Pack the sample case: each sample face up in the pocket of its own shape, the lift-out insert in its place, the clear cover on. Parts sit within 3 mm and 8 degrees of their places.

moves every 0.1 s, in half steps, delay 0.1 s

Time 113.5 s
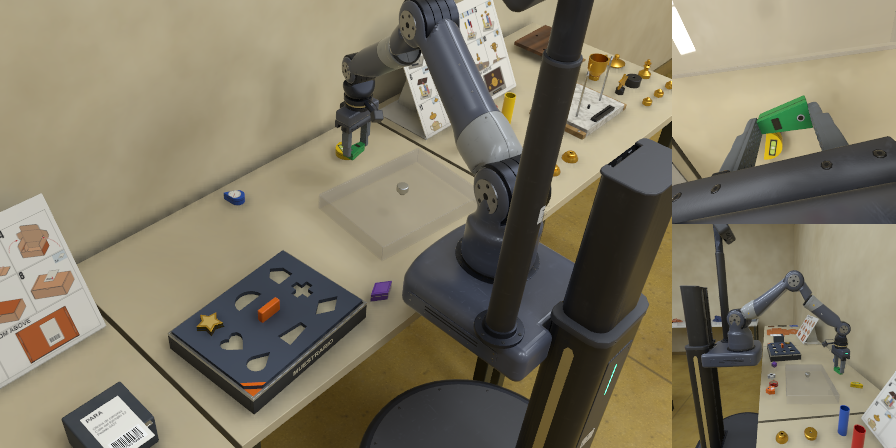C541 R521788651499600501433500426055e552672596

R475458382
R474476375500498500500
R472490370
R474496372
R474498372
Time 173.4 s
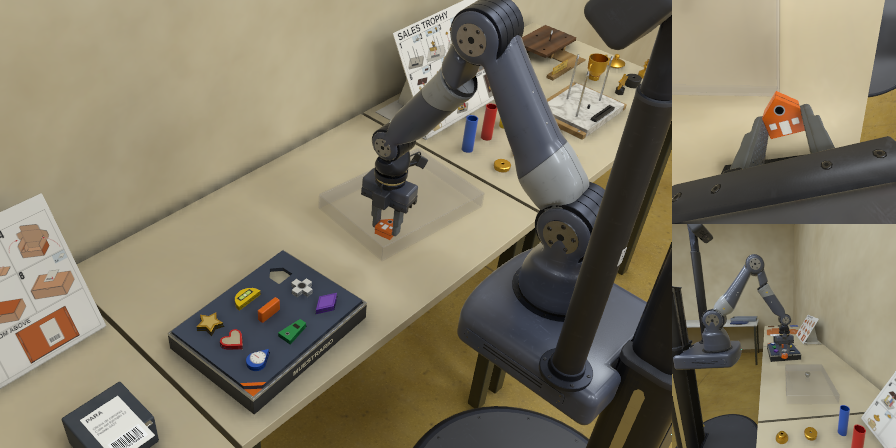C541 R532787571499600501590501456039e567655544

R415500461499430501500
R413500463499430501500
R411500463500432500500
R411500463500432500500
R408500460499432501500
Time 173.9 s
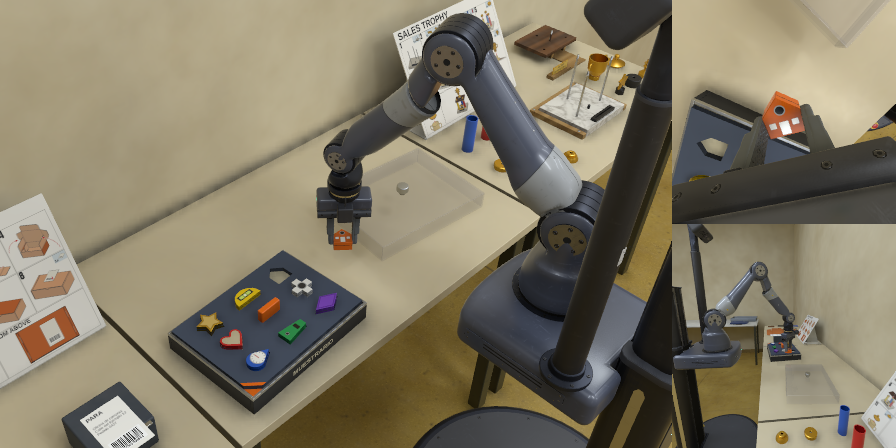C541 R507787560500600500598500520039e555661537

R406502458499432501500
R406504458501436501500
R415510464501444501500
R429514469499454501500
R450520479499466501500
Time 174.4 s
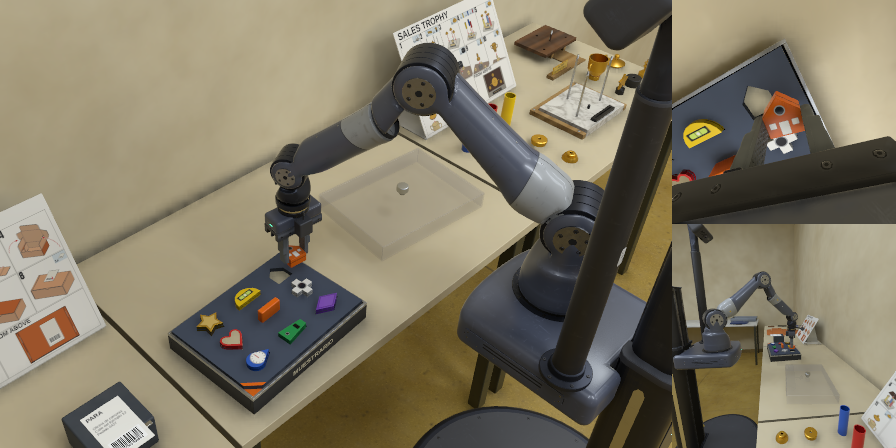C541 R483789550500600500573500569039e543672531

R472520486500478503500
R489512494501488501500
hold
hold
hold
R503498500
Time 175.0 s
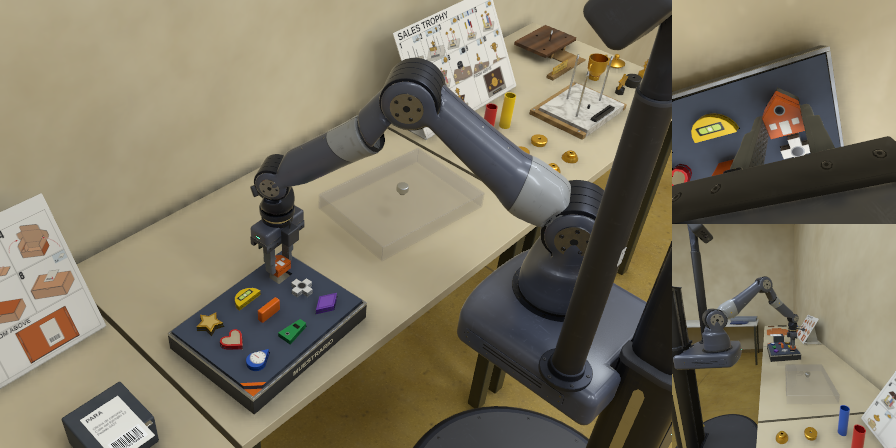C541 R479792548499600501565500576039e540676530

hold
R506498500
hold
R504496501
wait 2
R503504497499500501500
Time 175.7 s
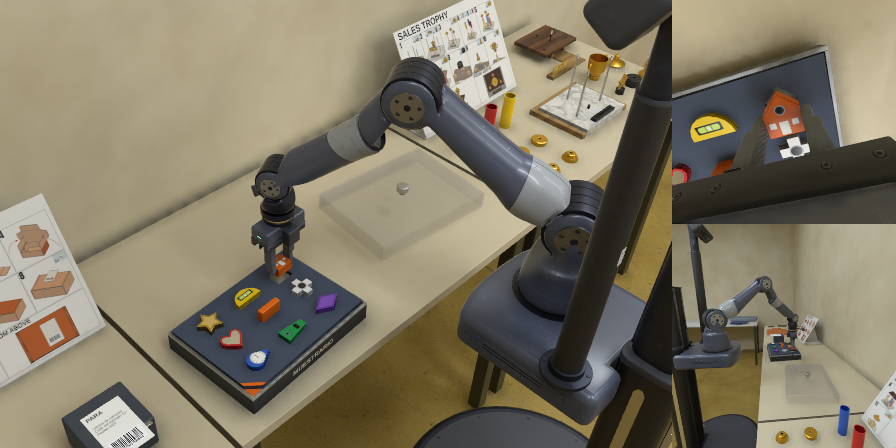C541 R480792548499600501565500576039e540676530

R503510497
R504512499
R503510500
R503514500
R503518500
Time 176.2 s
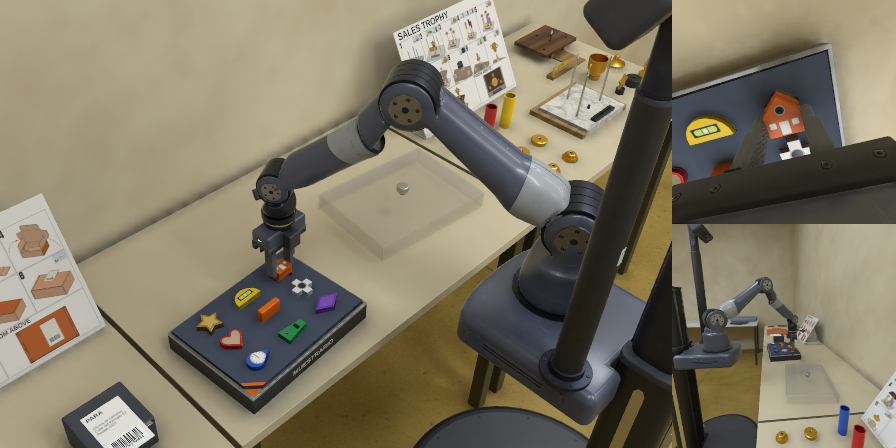C541 R480795548499600500565501576039e539678530

R503516500
R501512501
hold
hold
R503500500
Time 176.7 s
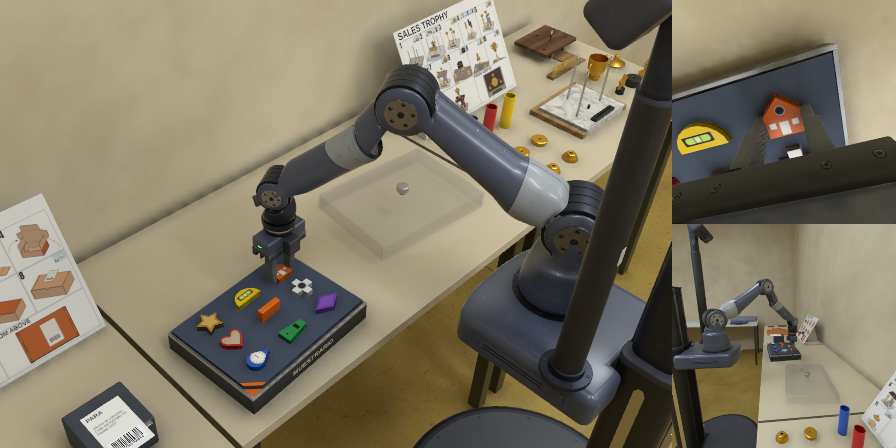C541 R480799548499600500565501576039e538680531

hold
R503500500500500500510
R503500500500500500509
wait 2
R503494500
R503474500
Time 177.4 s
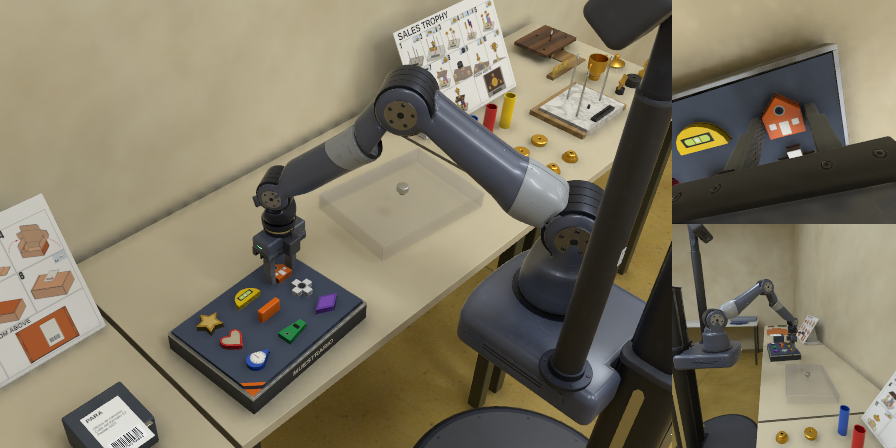C541 R480799548499600500565501576048e538680531

R506452506499506501500
R531442531500524500500
R558448560500544500500
R576464580500558500500
R583480584500564500500
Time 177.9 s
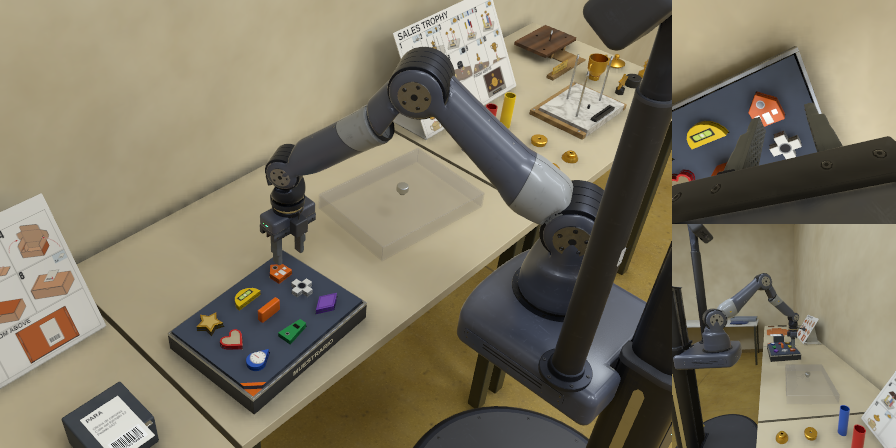C541 R488787557498600500581501559048e547669536

R584490586500568500500
R580496584500566500500
R577498581501566499500
R574498579501566499500
R576498577500566500500
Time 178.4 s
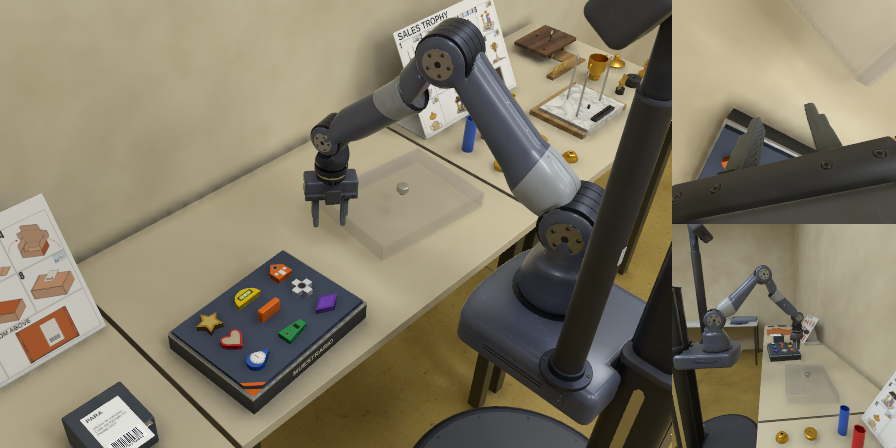C541 R509786580498600501600502500048e559664548

R576498577500564500500
R577498579501564499500
R577500581501566499500
R578500583500566500500
R580500584500564500500
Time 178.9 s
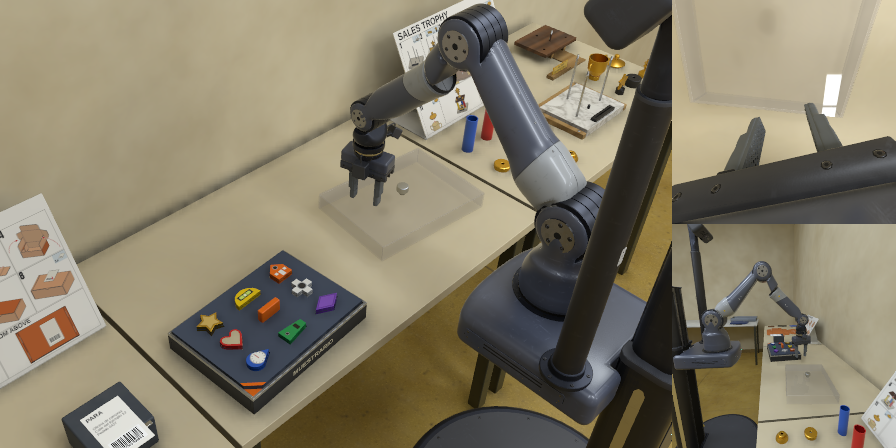C541 R530786601499600501581502442048e570664560

R580502584499562499500
R577504581499558499500
R563506565501544499500
R543508542501528499500
R520506520
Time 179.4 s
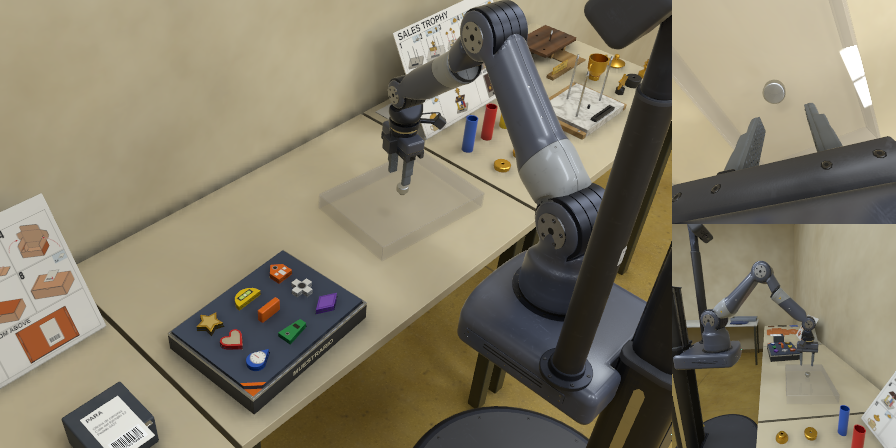C541 R549787622499600501543501410048e579668571

hold
R501498499
hold
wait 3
R499498499
hold
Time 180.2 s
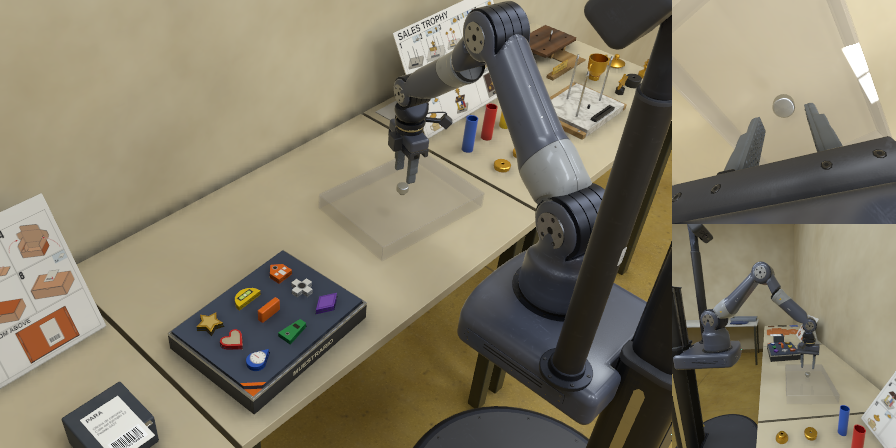C541 R551788623500600501541501409048e579668571

hold
hold
R501516499501502501500
R501534499
R501546499
R500548500
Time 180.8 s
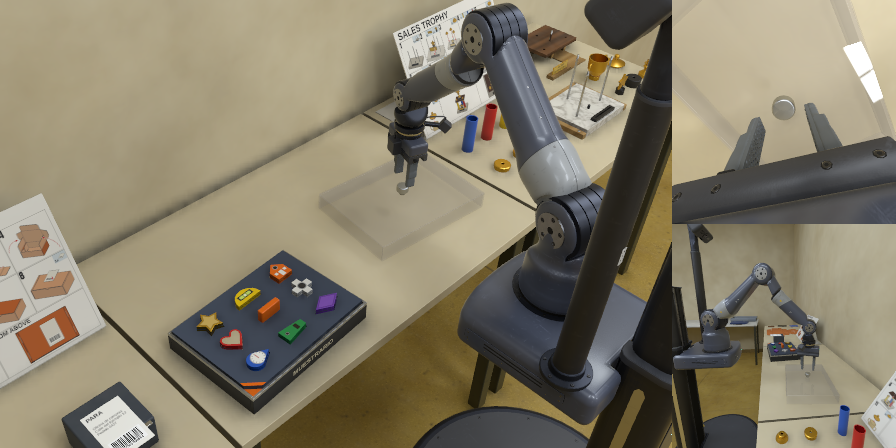C541 R550793623499600501540501408048e578672574

R501540499
R501526499
R501512499
hold
hold
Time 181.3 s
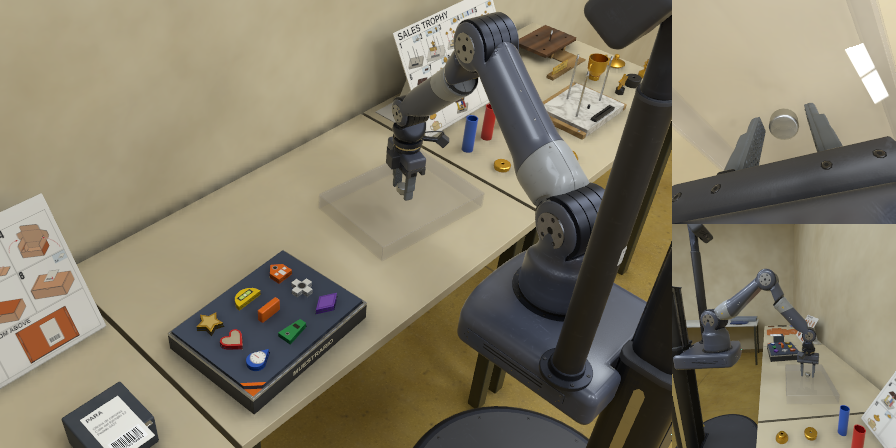C541 R550801623499600501540501408048e576676576

hold
R501498499500500500460
R501498499500500500460
R501498499500500500460
R501498499500500500462
hold
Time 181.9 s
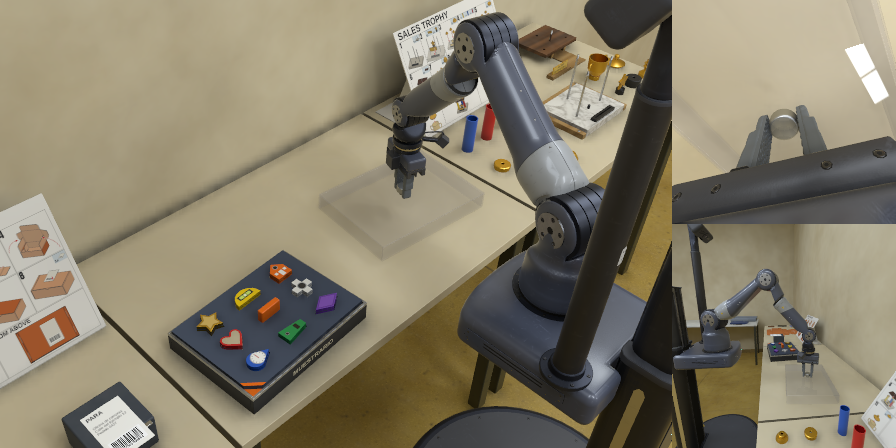C541 R550801623499600501540501408030e576676576

hold
R501486499
R501462499
R494432492
R484402479500498500500
R470396456500496500500
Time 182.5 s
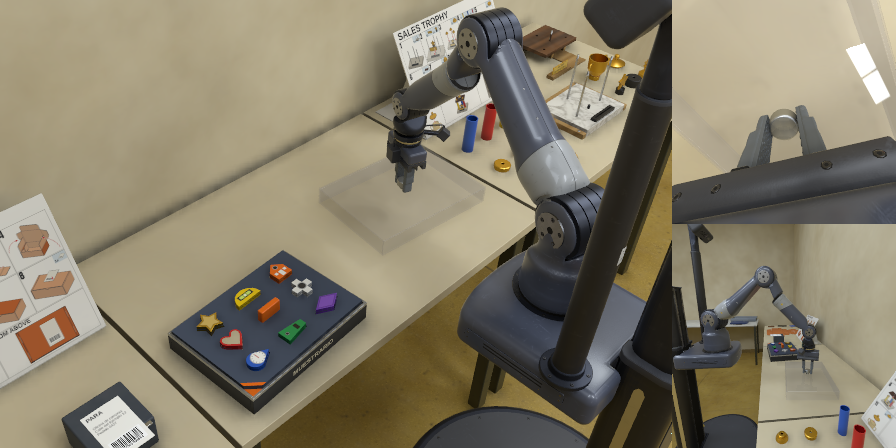C541 R549791622499600501540501408029e578668570

R454408432
R444436417500496500500
R434456407500494500500
R431476402499494501500
R430488397499494501500
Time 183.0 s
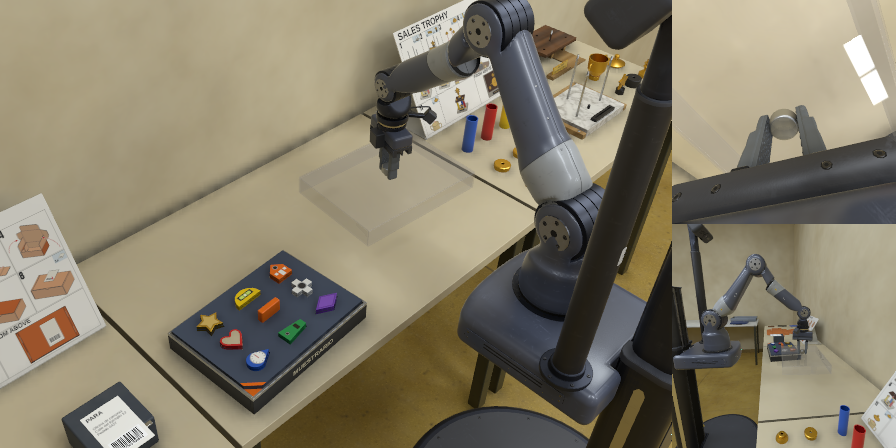C541 R535773602500600501543501410029e574656553

R430494397500494500500
R431496399500492500500
R431498399499492501500
R430496397499492501500
R428496399500492500500
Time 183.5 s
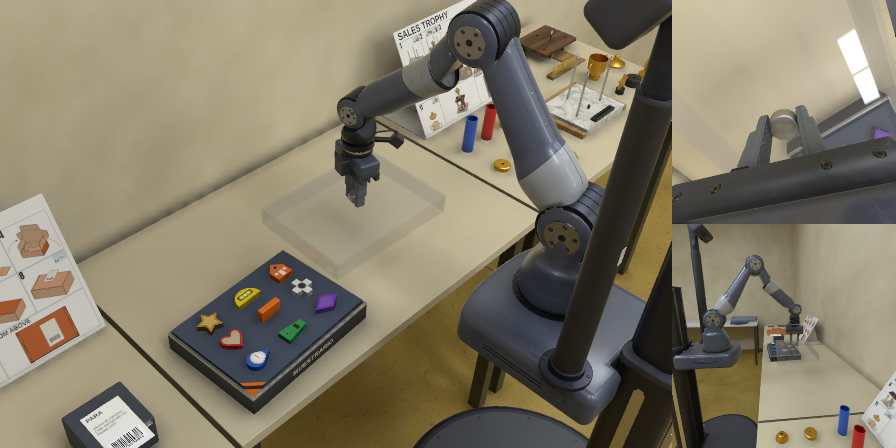C541 R515772574499600501549501413029e565654539

R428496399500494500500
R428498399499494501500
R431498399499494501500
R430496400499494501500
R430498400499494501500
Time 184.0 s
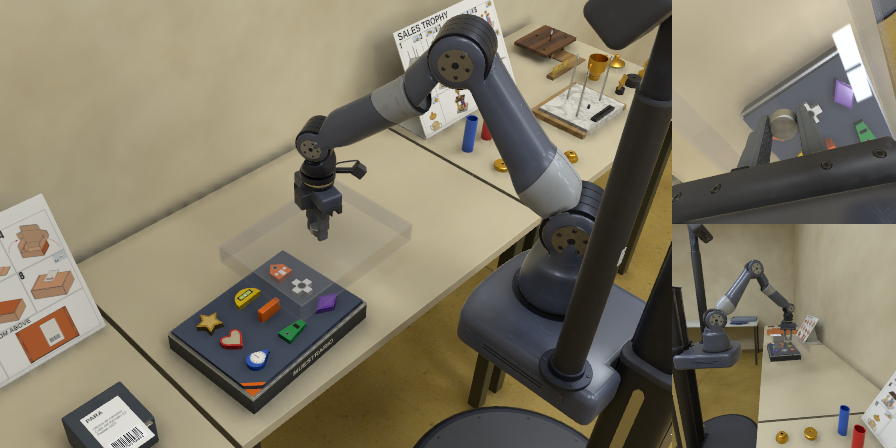C541 R496772546500600501553501415029e555658526

R431502402
R434508404500496500500
R444516420
R458528440
R476534465
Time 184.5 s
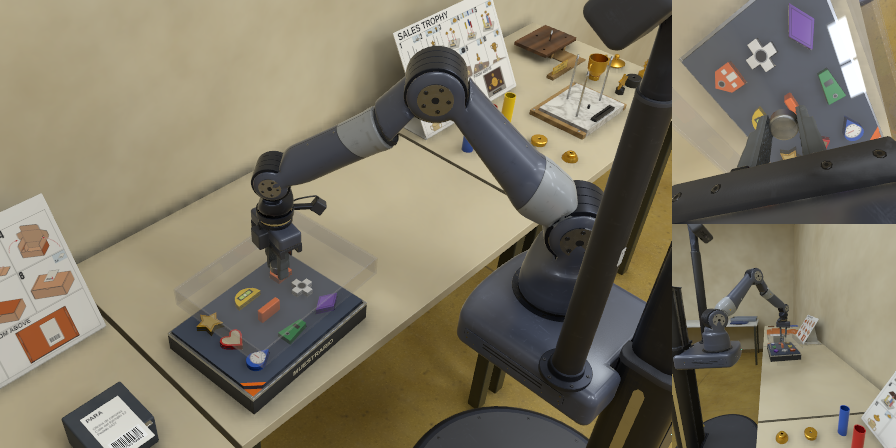C541 R478776522500600501556500417029e544667514

R491532486
R500522497
hold
hold
hold
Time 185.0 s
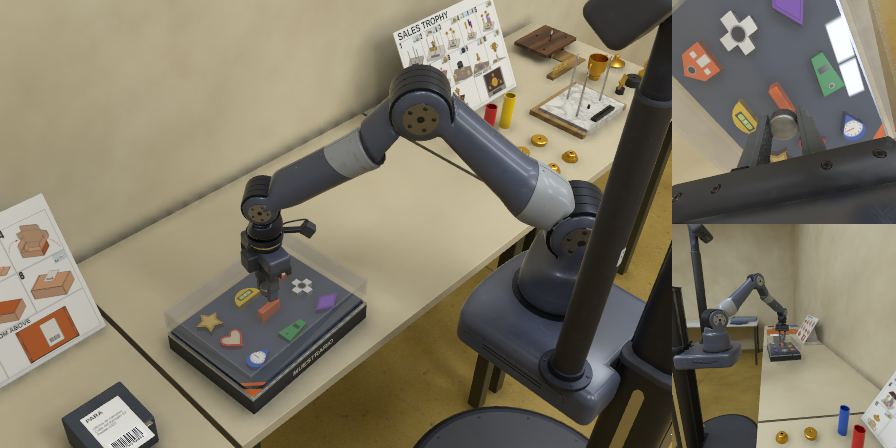C541 R476783518500600500556500417029e541670514

R501496501
hold
R503502503500500503500
R503506503
R504506501
R503506500
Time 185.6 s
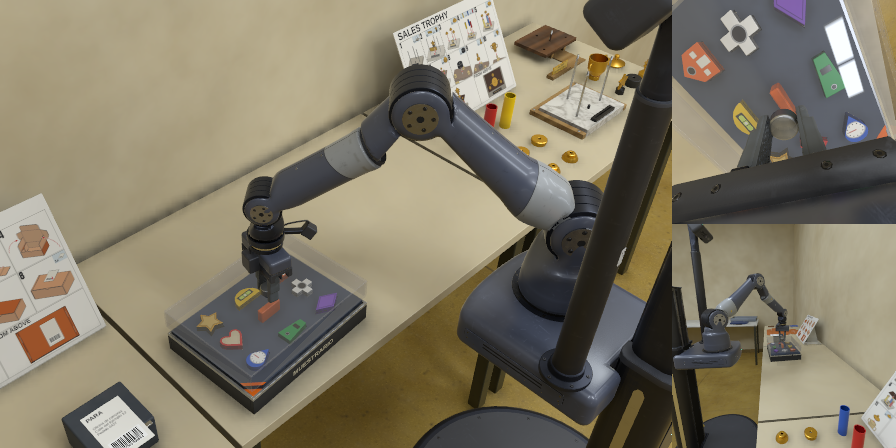C541 R476784519498600500556501417029e541671514

R503510500
R503514500
R503514500
R503510500
hold
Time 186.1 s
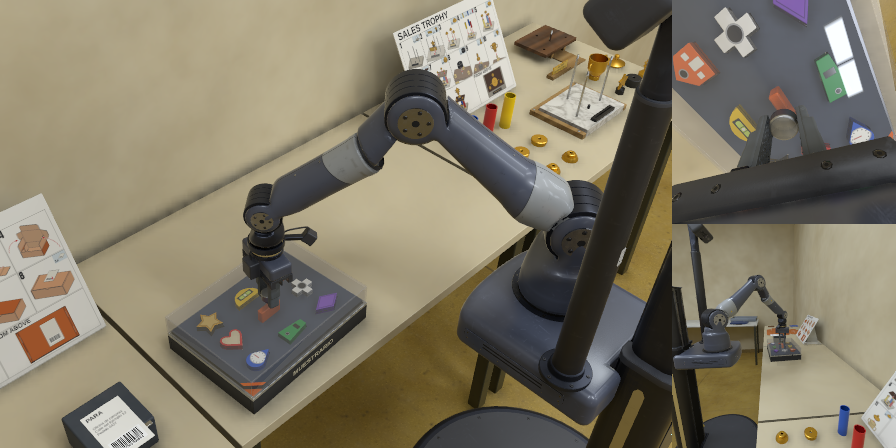C541 R476789519499600500556501417029e539673514

hold
R503502500500500500526
hold
hold
hold
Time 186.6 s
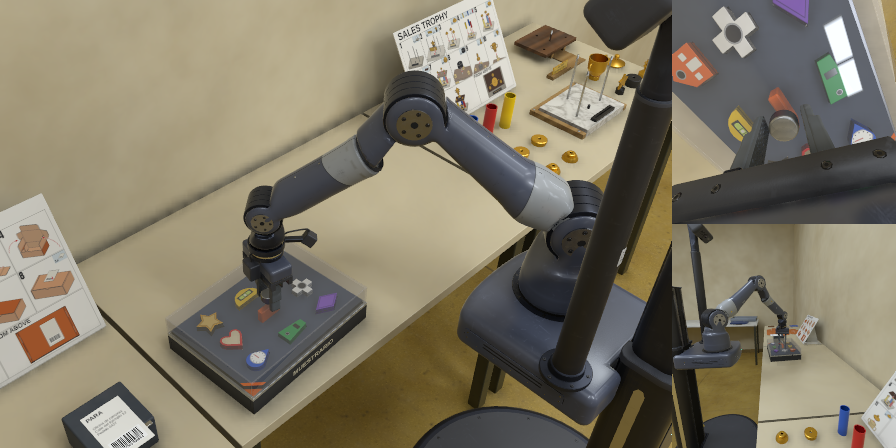C541 R476789519499600500556501417048e539673514

hold
hold
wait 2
R501490501
R501478501
R501456499
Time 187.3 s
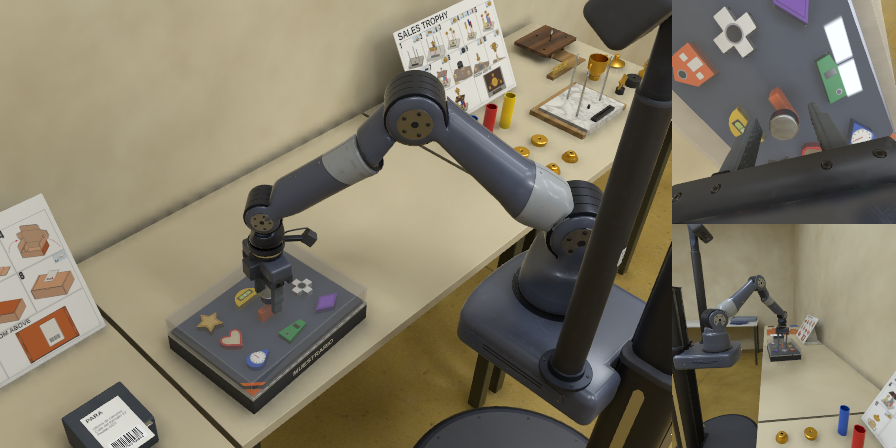C541 R476787519499600500556501417055e540672514

R501434499
R503422500
R503418500
R503428500
R501448501
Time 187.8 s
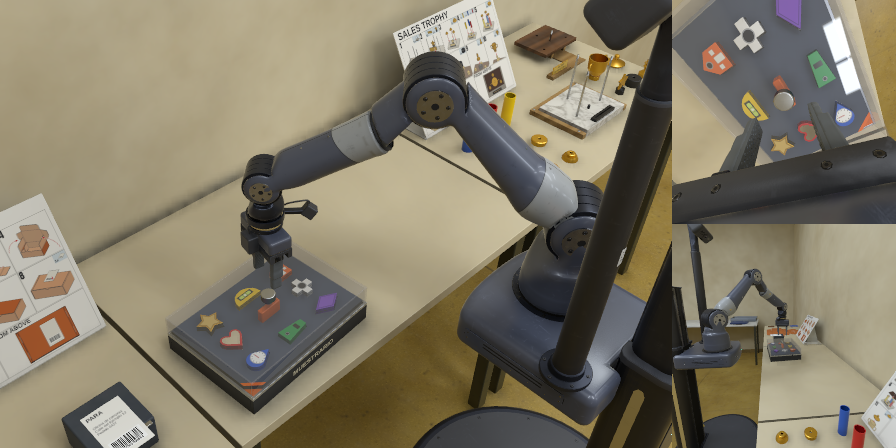C541 R476768519498600500556501417055e547663513

R501470501
R503486500
hold
hold
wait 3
R503500503
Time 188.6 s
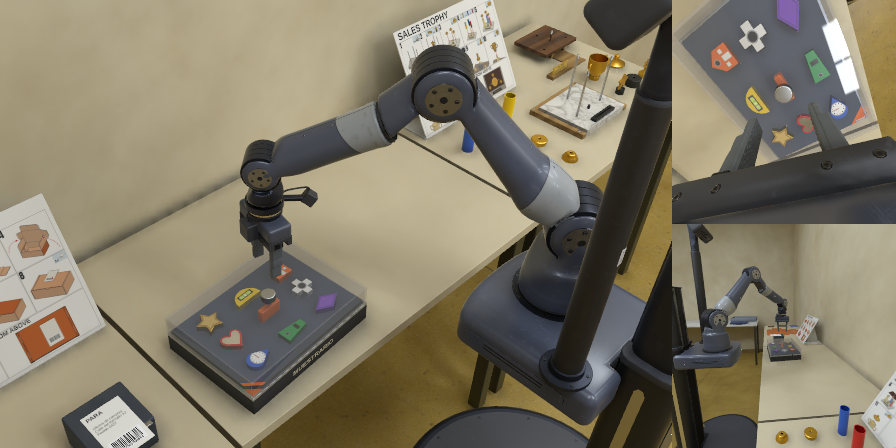C541 R476764519499600500556501417055e549661513

hold
hold
hold
hold
hold
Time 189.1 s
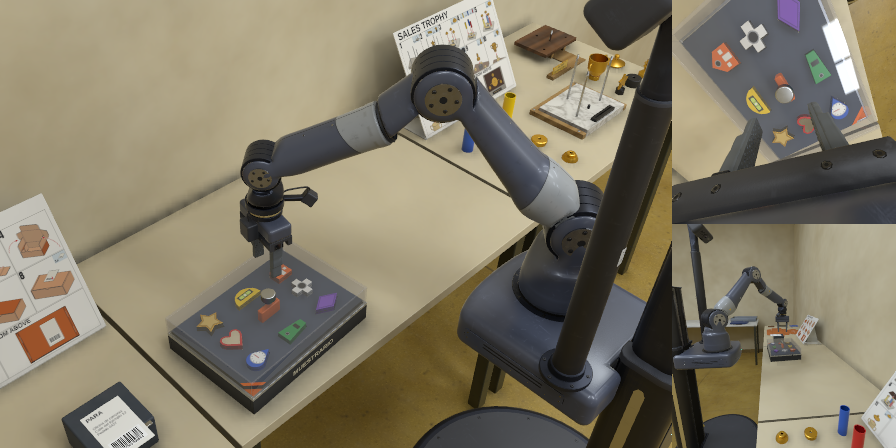C541 R476764519499600500556501417055e549661514

hold
hold
hold
hold
hold
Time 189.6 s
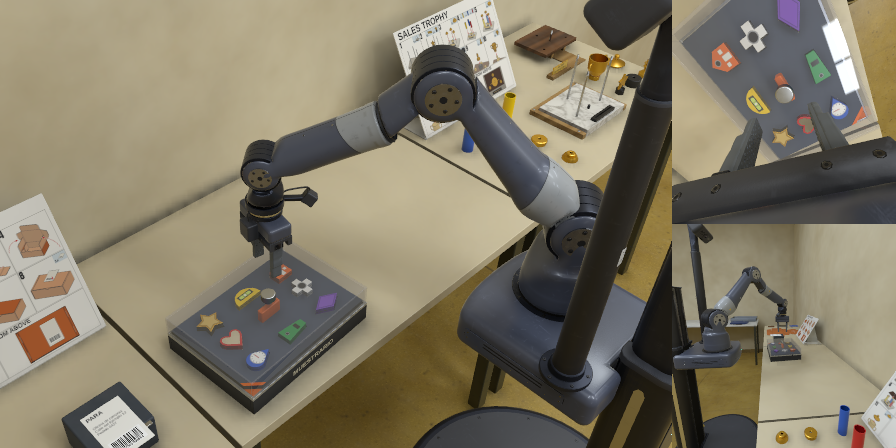C541 R476764519499600500556501417055e549661514

done
